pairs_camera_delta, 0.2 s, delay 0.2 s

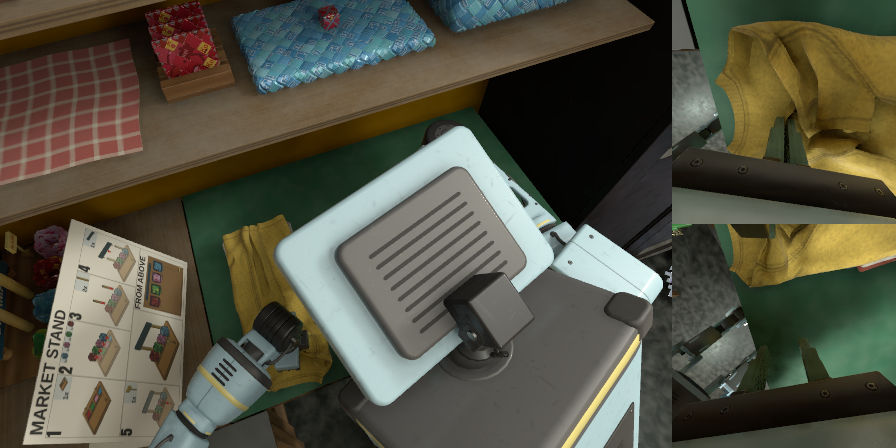R 61 193 883, -3 53 85, -35 -80 49, 40. L -99 291 949, 4 50 87, -10 -86 50, 3. Base. Camera 980, -4 -52 -86

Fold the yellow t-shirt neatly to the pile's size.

R: position x=-6 y=+8 z=+1 rotation rx=-1.0 ry=-2.5 rz=+1.6 grip=-4 | L: position x=+0 y=+0 z=+0 rotation rx=-0.2 ry=+1.2 rz=-0.7 grip=+1 | base forward=+0 left=+0 turn_left=+0.0
